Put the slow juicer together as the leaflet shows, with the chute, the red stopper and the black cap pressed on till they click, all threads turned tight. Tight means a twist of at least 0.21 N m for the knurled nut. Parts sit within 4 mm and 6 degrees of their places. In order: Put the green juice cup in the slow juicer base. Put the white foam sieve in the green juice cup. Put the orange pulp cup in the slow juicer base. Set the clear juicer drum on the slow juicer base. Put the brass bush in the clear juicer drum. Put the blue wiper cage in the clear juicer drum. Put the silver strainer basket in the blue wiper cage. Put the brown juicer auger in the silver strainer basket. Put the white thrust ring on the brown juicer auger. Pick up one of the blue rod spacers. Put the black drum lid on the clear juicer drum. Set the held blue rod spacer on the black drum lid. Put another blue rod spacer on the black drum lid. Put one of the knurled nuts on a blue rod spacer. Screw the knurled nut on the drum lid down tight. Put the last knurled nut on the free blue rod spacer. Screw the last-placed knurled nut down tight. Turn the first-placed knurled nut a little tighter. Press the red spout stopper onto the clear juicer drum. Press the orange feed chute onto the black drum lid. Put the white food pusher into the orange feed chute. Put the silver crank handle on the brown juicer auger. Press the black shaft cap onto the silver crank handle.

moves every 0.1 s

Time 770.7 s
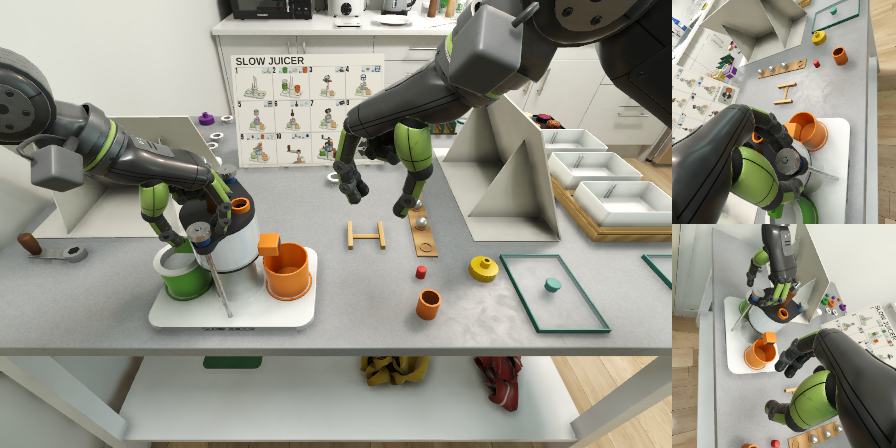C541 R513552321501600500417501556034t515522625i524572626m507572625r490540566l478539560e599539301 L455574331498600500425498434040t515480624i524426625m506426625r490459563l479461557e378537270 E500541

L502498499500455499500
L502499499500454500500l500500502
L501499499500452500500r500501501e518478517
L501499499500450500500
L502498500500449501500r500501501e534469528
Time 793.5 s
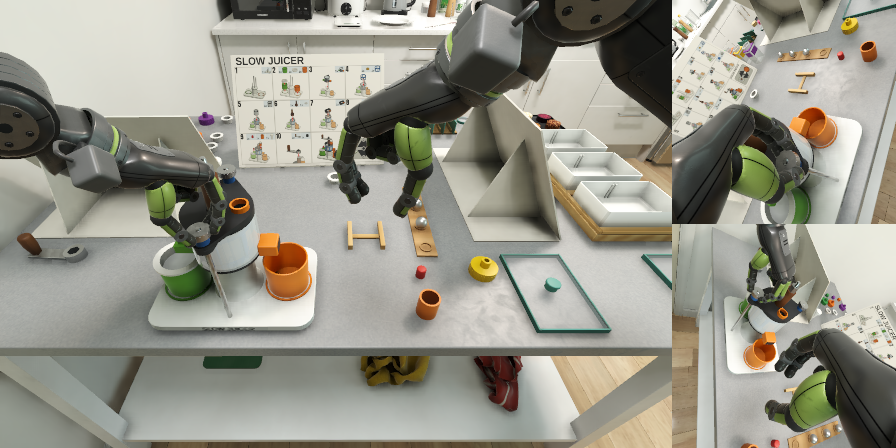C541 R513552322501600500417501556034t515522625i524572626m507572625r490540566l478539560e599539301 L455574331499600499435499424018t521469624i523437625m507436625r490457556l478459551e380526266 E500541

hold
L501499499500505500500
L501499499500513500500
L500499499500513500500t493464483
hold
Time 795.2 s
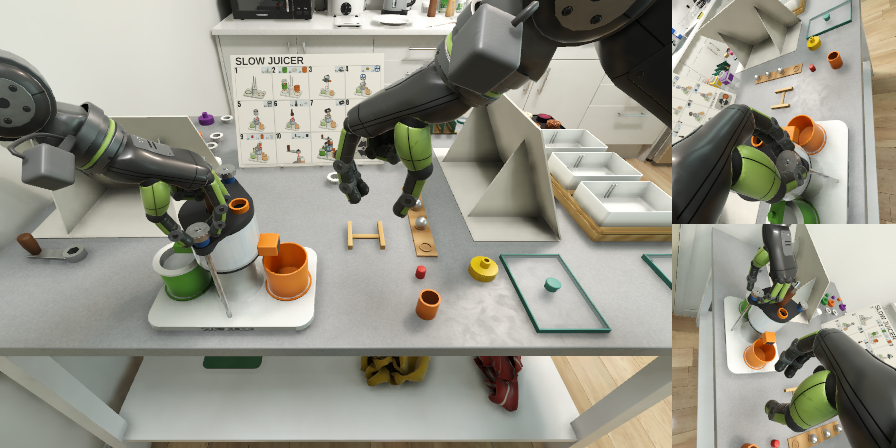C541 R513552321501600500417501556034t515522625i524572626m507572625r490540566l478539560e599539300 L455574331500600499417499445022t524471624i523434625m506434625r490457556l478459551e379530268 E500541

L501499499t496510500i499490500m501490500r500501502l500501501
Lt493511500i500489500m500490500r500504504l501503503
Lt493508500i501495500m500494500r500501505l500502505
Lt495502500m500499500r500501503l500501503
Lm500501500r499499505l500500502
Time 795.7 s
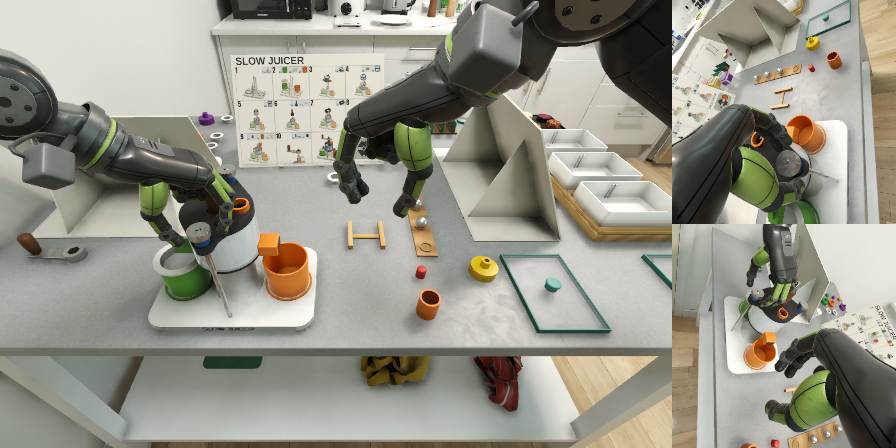C541 R513552321501600500417501556034t515522625i524572626m507572625r490540566l478539560e599539300 L455574331500600499416499445041t516481624i524425625m507425625r490459561l478461555e380530268 E500541

Ll501500502
hold
Lr500500502l500500502
Ll500500502
L500491499r500501501
L501477499r500501501e503490499
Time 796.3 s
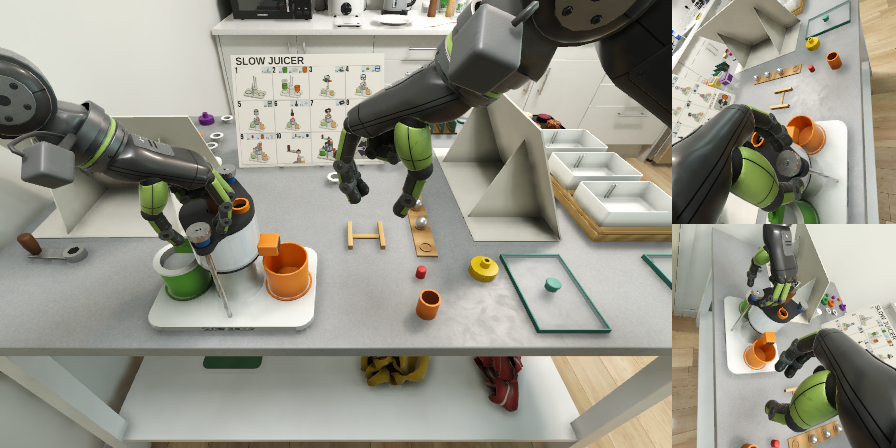C541 R513552321501600500417501556034t515522625i524572626m507572625r490540566l478539560e599539300 L455573331500600499416499445040t516481624i524426625m507426625r490459565l478461559e380530268 E500541

L501464502500499501500e507483501
L501456509500497501500e511481505
L501460521500492500500e515481510
L501473536500487500500e520481516
L501486547500483500500e523484521
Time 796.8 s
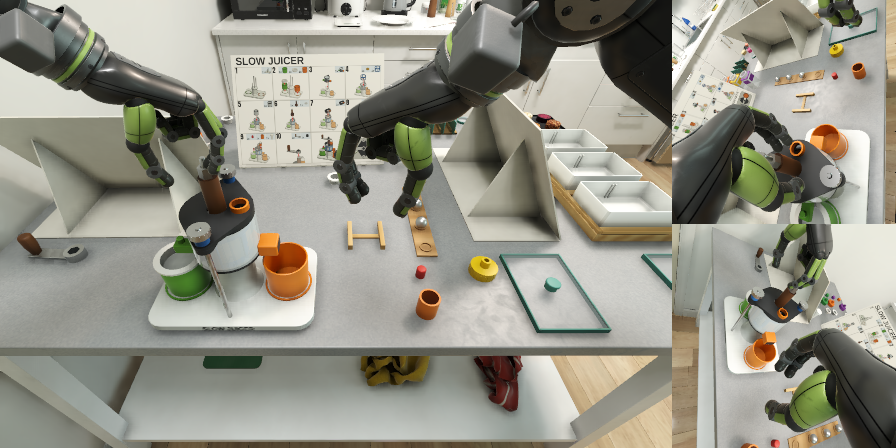C541 R513552322501600500417501556034t515522625i524572626m507572625r490540566l478539560e599539301 L455555338499600499421499438040t516481624i524426625m507426625r490460566l478461559e386520272 E500541

L501495550500482500500e525488524
L500504549501482501500e525492524
L500513547501482501500e524497524
L500525537501486500500e517503520
L500539522501492500500e507510514
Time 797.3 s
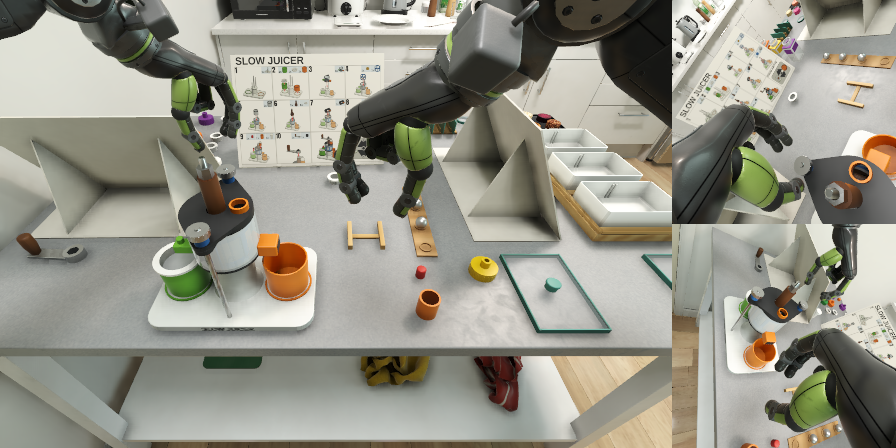C541 R513552321501600500417501556034t515522625i524572626m507572625r490540566l478539560e598539300 L455559366499600498447498415040t516481624i524426625m507426625r490460566l478461559e399517284 E500541

L499542509501496500500e499513508
L500534501e497511504
L500521498
hold
hold
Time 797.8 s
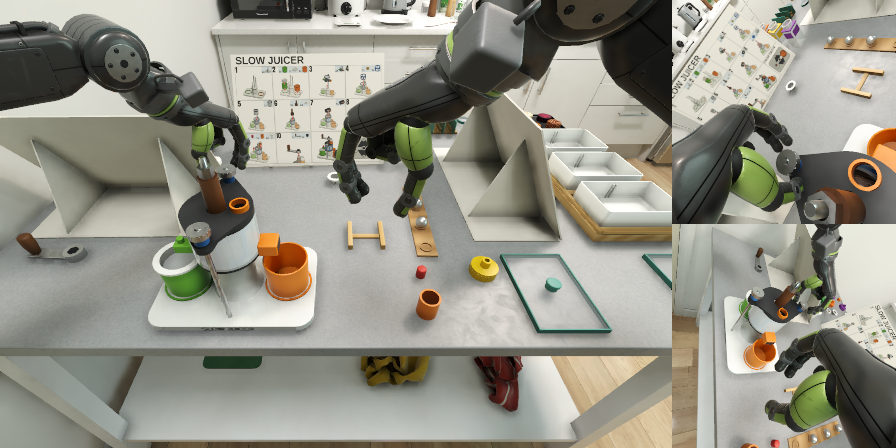C541 R513552321501600500417501556034t515522625i524572626m507572625r490540566l478539560e599539300 L455574368499600499450499414040t516481624i524426625m507426625r490460566l478461559e398521287 E500541

L501499499
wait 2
L500499499
L500499499500498500500
L500499499500495500500
L501499499501491500500
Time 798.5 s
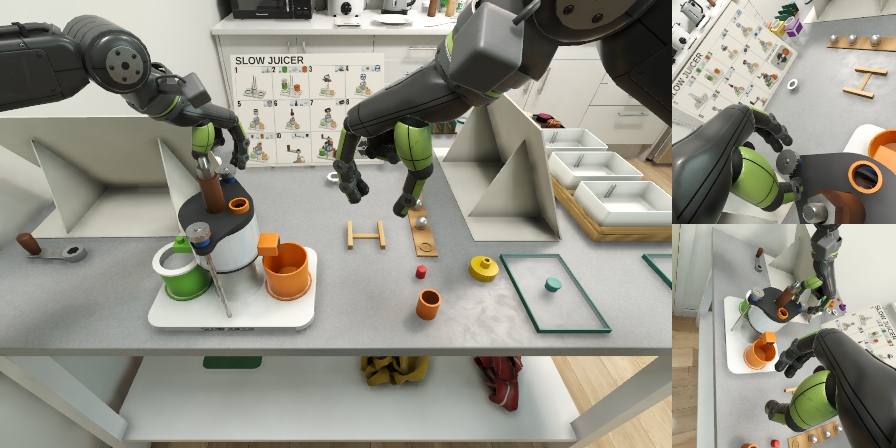C541 R513552321501600500417501556034t515522625i524572626m507572625r490540566l478539560e599539300 L455574368499600499453499412040t516481624i524426625m507426625r490460566l478461559e398520286 E500541

L501499499500485500500
L501498498500476500500e509489501
L501499498500467501500
L500499499500460501500e520488508
L501498499500455500500
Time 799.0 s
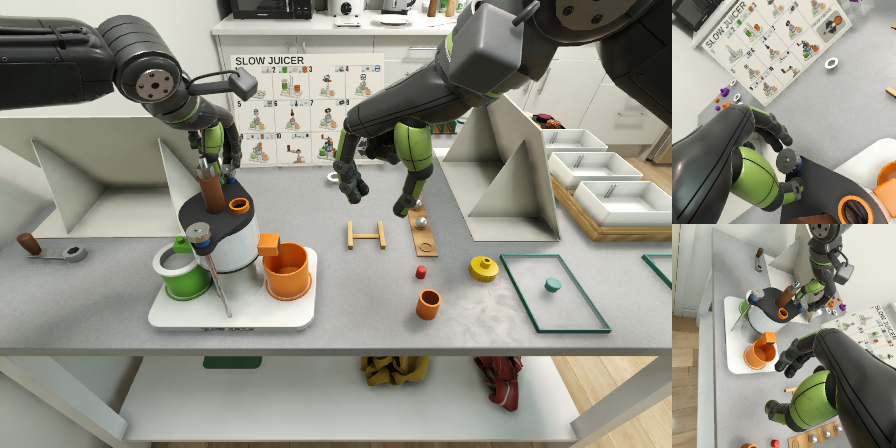C541 R513552321501600500417501556034t515522625i524572626m507572625r490540566l478539560e599539300 L455574368499600499501499400040t516481624i524426625m507426625r490460566l478461559e404514287 E500541

L501499500500451500500e532495518
L501498500500450500500
L501499499500450500500
L501499499500450501500
L501500498500455501500e545504518
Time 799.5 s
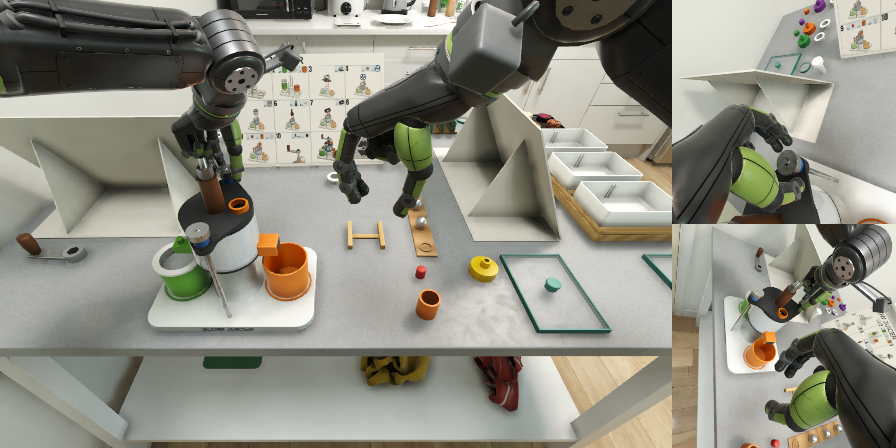C541 R513552321501600500417501556034t515522625i524572626m507572625r490540566l478539560e598539300 L455574369500600499580500440040t516481624i524426625m507426625r490460566l478461559e424512297 E500541

L501500498499473500500
L500499498499491500500
L499499498
L499499498500500500500
hold
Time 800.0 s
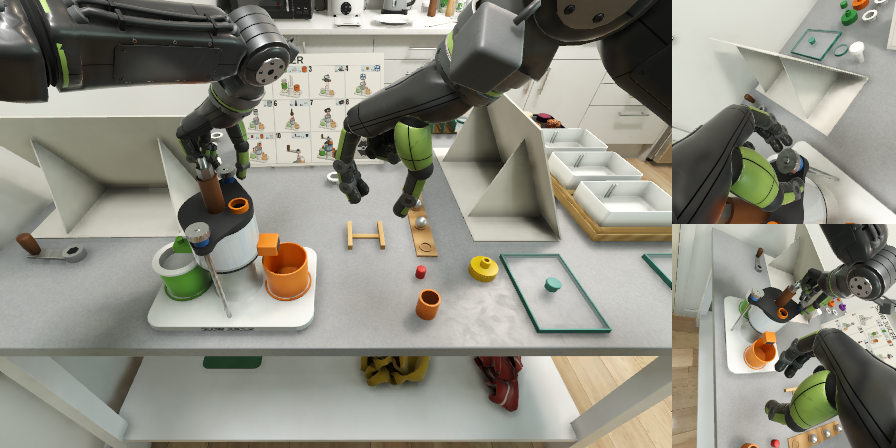C541 R513552321501600500417501556034t515522625i524572626m507572625r490540566l478539560e598539300 L455574368499600499592500461040t516481624i524426625m507426625r490460566l478461559e431513300 E500541

Lt499496500i500505500m500505500
hold
Li500505500m500505500
Lt500497500i500505500m500505500
Li500505500m500505500
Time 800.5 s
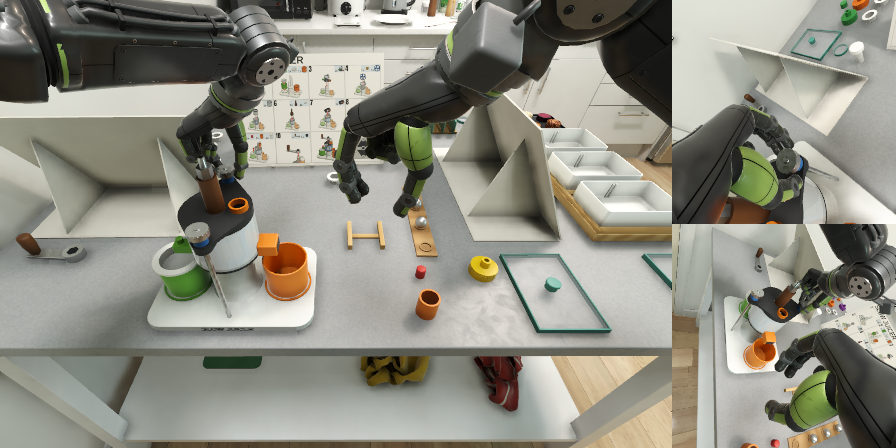C541 R513552321501600500417501556034t515522625i524572626m507572625r490540566l478539560e598539300 L455574368499600499592500461031t515477624i524431625m507431625r490460566l478461559e431513299 E500541

Lt500497500i500505500m500505500
L500499499t500497501i500499500m500499500
Lt500497501
Lt500500499i500502499m500502499
Lt501485495i499511497m499511496r500500498l501500499
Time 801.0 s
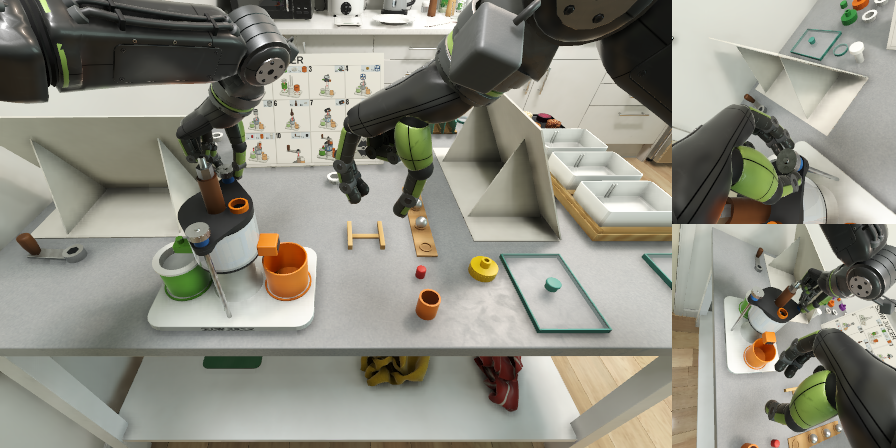C541 R513552321501600500417501556034t515522625i524572626m507572625r490540566l478539560e598539300 L455574368499600499592500461026t515473625i524433625m507433625r490460566l478461559e431513300 E500541

Lt503471488i498518494m499518493r500500497l501500497
Lt504464484i497521493m499520491
Lr500500497l501500497
Lr500500497
Lt506465484l501499498
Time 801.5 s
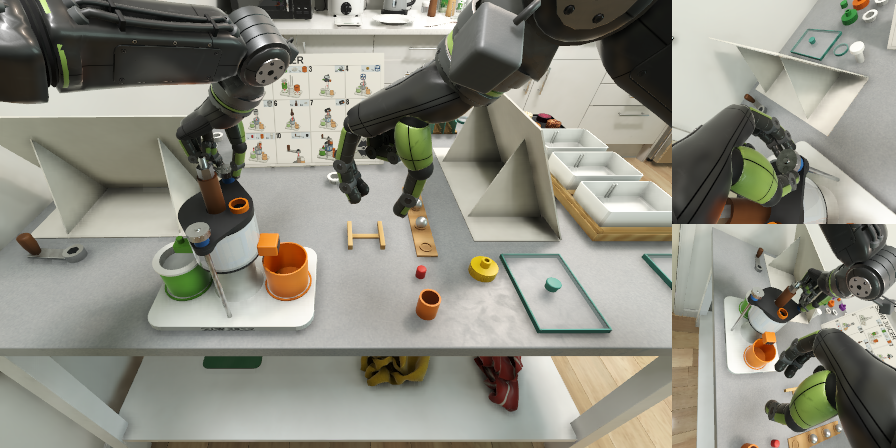C541 R513552321501600500417501556034t515522625i524572626m507572625r490540566l478539560e598539300 L455574368499600499592500461020t514471623i525436625m507436625r490460562l479461555e431513300 E500541

L501498499500501500500t505468487i496518494m498517493r500500497l500500498
Lt506465484i496520493m498519492l500500498
Li496520492r500499497l500499498
L500499499500503500500
L500499499500511500500i497521492r500499498l500499499
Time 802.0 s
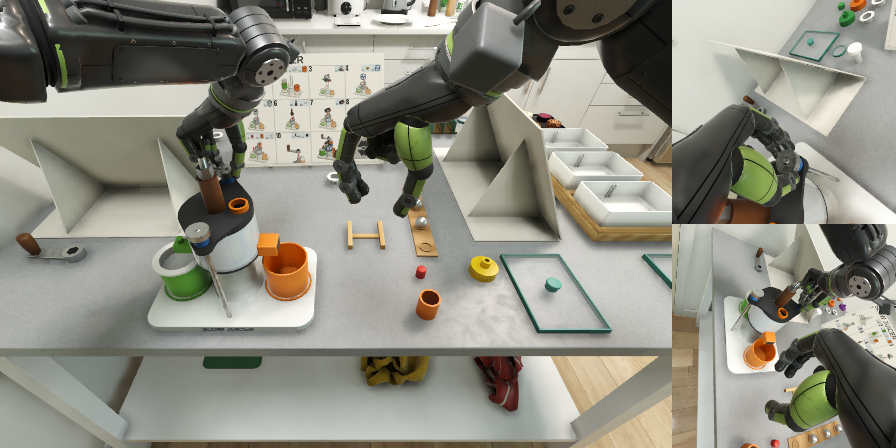C541 R513552321501600500417501556034t515522625i524572626m507572625r490540566l478539560e598539300 L455574368499600499591500459020t514471623i523436625m504437625r490459558l479460552e430513299 E500541

L500499498500519500500
L501499498500522499500
L501499499500523499500m501516492r500499499l500499499e481497492
L502499499500523500500
L502499500500523500500t499465484m501514493r500499499
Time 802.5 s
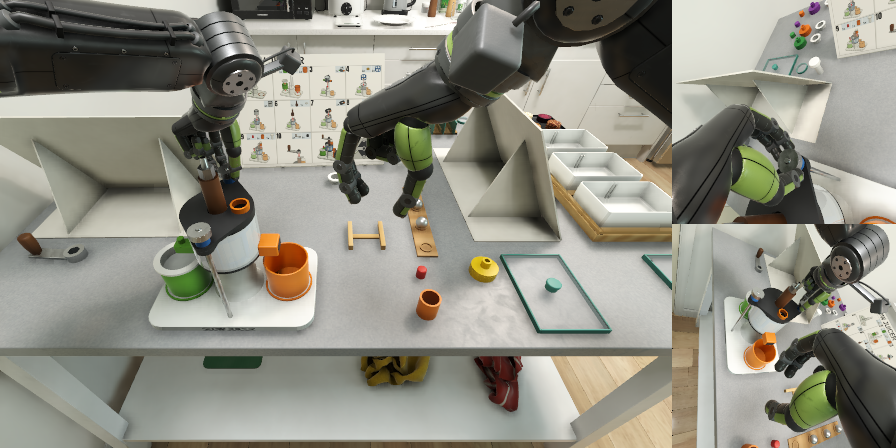C541 R513552321501600500417501556034t515522625i524572626m507572625r490540566l478539560e599539300 L455574368499600499569500427019t520471623i523435626m505439624r490458556l478459551e420511295 E500541

L503499500500523500500
L503499500500524500500
L503499499500524499500
L503499499500522499500t497465484i498522491r499499500
L503499499500513500500e491502496
